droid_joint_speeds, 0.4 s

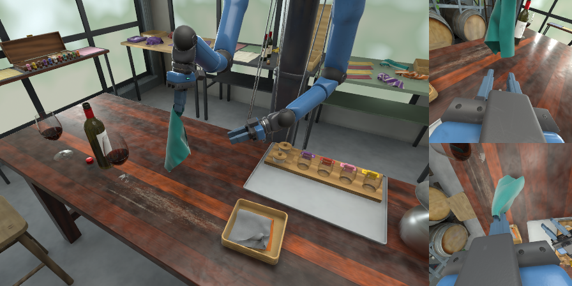R joints -12 28 97 -4 -112 99, 608 -121 335, 23 -1 -97, -97 -2 -23, 2. L joints -15 -17 95 74 -30 -82, 457 5 174, 67 -68 -31, -71 -70 1, 31. Torso joints 839. Base. Camera 1130 426 724, -64 -49 -59, -60 80 -1

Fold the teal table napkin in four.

[-0.04, -0.01, 0.03, -0.02, 0.00, -0.51, 0.95, 0.00, 0.00, 0.00, 0.00, 0.00, 0.00, 0.67, 0.000, 0.000, 0.000, 0.000]
